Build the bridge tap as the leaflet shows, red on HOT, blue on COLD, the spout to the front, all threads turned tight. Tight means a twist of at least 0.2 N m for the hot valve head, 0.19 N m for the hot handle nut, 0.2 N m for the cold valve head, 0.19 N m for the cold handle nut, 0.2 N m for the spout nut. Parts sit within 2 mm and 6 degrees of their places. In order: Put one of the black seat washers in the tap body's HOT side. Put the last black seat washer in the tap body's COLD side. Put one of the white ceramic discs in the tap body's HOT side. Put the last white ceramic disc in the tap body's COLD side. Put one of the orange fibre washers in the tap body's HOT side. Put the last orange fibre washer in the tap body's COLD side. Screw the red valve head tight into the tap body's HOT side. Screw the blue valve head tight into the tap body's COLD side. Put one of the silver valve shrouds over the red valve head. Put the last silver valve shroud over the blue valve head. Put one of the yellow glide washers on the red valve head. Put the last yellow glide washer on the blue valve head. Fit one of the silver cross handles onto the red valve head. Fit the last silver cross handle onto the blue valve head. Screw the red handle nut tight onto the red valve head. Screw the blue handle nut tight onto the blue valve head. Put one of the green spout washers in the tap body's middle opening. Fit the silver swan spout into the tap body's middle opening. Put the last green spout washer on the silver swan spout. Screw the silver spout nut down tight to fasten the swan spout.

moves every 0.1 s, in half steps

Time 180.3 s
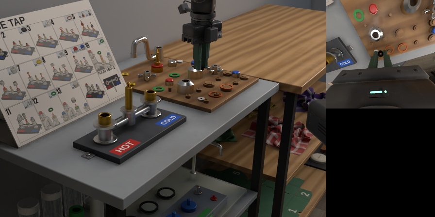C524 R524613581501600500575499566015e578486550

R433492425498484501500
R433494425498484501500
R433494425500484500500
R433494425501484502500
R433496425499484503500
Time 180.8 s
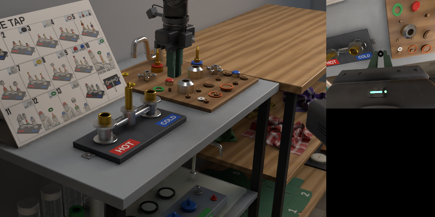C524 R506612562500600501565499576015e570490539

R433496425498486501500
R434500430500486500500
R450506447500490500500
R470512465498494501500
R487510485
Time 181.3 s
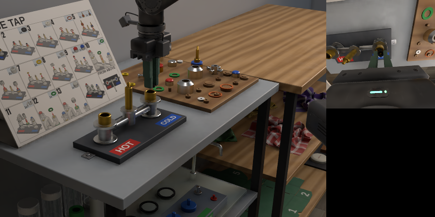C524 R491613545501600500557500582015e562496531

hold
hold
hold
hold
hold
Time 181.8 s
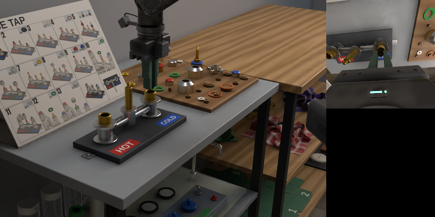C524 R491614545500600500557500582015e561496531

hold
hold
R503504501
R503508501501500502500
R503512501
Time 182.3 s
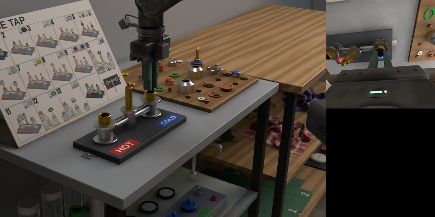C524 R491615546500600500557500582015e561497531

R502514499500500500514
R500510500
hold
hold
hold
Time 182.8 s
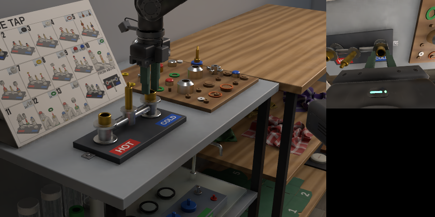C524 R491617545500600500557500582029e560498531

hold
hold
hold
hold
R511484507500502500500
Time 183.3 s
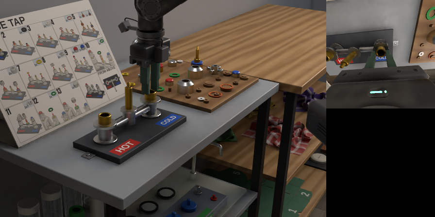C524 R491617545500600500557500582029e560498531

R522468516500504500500
R544470534501508502500
R564486551500512500503
R575500560500514500500
R578510562500514500500
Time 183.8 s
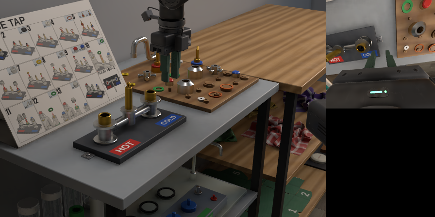C524 R505612557499600500565500576029e569490536

R580516561500512500500
R577522560500512500500
R572536557502514499500
R564546549502514499500
R544552532499512498500
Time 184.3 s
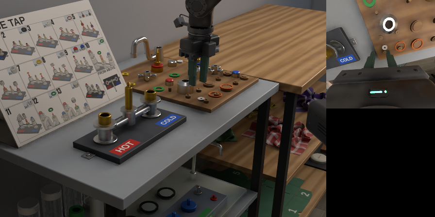C524 R524622572499600500573500568032e573488545

R524548518500510500500
R511530507
hold
hold
hold
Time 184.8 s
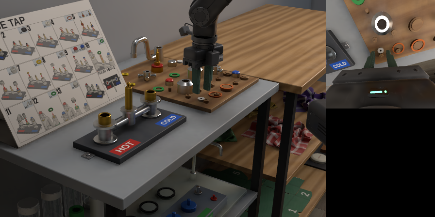C524 R526627574499600500576500565032e569491547

hold
hold
hold
hold
hold
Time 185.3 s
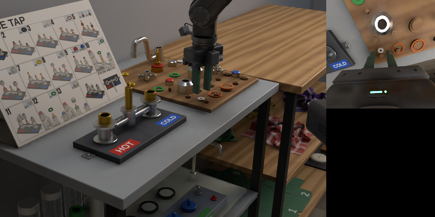C524 R526627574499600500576500565032e569491547

R502518499
R502534499
R500530500499500498500
R502518499
hold
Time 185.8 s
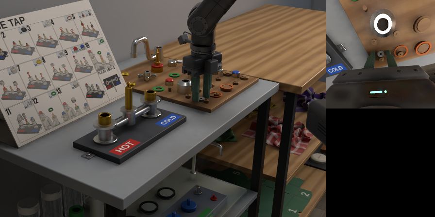C524 R526634574501600500576500565032e565495548

hold
hold
R500500500501500502494
hold
hold
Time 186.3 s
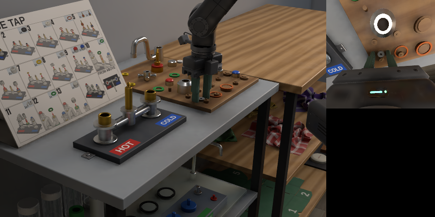C524 R526634574500600500576500565032e565495548

hold
hold
R503498501500500500494
hold
R502498499500500500494
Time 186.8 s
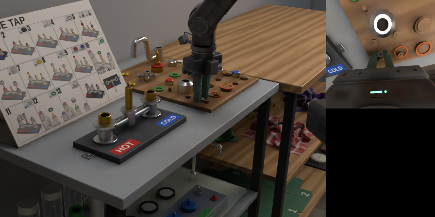C524 R526634574500600500576500565019e565495548

hold
hold
hold
R502500499500500500494
hold
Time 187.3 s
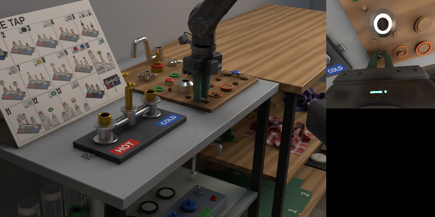C524 R526634574500600500576500566019e565495548

hold
R502492499
R502482499
R502466499
R499452496
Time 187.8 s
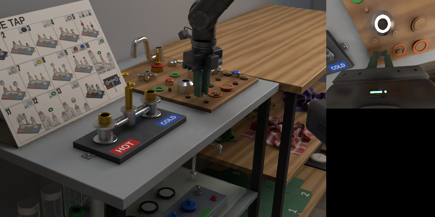C524 R526628573500600500576500565019e568492548

R486432483500496500500
R471420469500494500500
R459422454500494500500
R449432445500494500500
R442446436500492500500
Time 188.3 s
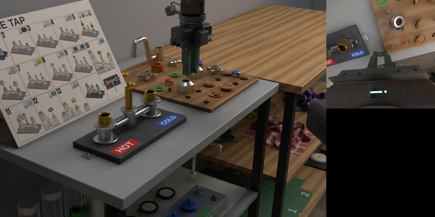C524 R515609562500600501572500569019e577485540

R439456431498492501500
R436464430498492501500
R434470429500492500500
R433476427500492500500
R433478427498492501500
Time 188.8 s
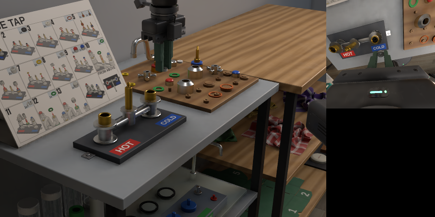C524 R497601542500600501566499575019e572488531

R433480427498494501500
R433482427500494500500
R431486425500492500500
R431492425499492503500
R431504427499492503500
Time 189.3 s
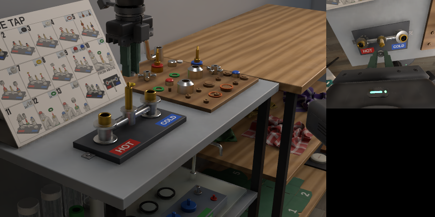C524 R478597522500600500561500579019e562496521

R434516430500492500500
R442540436500494500500
R455560449498494501500
R472566471
R488556489499496503500
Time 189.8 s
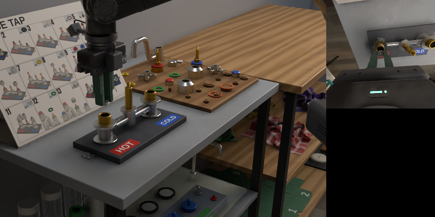C524 R465609509501600500557499582019e549511513

R499532498
hold
hold
hold
hold
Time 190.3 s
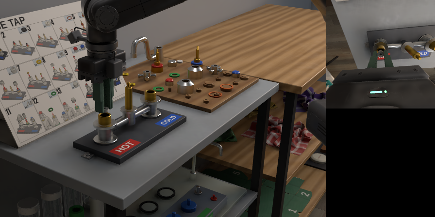C524 R465614508500600500556500583019e548513512

hold
hold
hold
hold
R503502503
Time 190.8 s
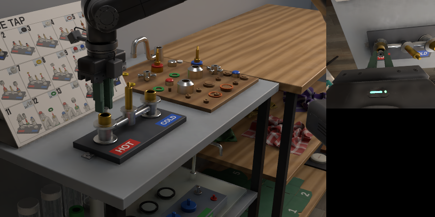C524 R465614508500600500556500583019e548513512

R503508503
R501512502
R501514502500500500511
R503510501
hold
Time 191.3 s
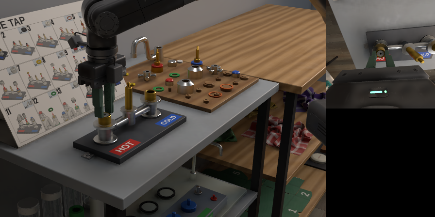C524 R465617508500600500556500583030e547514512

hold
hold
hold
R501472504
R502444508
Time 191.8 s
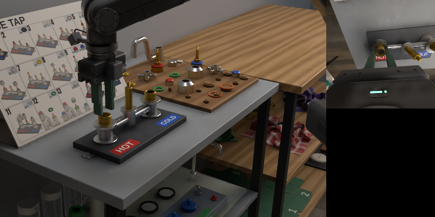C524 R465613509500600500556500583030e548513512

R508420520
R514416538
R523436566
R530466589
R533494599
